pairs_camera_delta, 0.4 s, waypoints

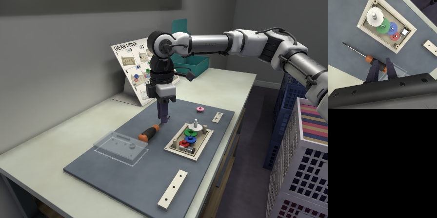R -4 25 625, 1 89 46, 32 44 -84, 20. Camera 418, 0 -88 -47

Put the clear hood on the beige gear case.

position x=-91 y=+18 z=-20 rotation rx=+0.4 ry=+30.4 rz=+15.5
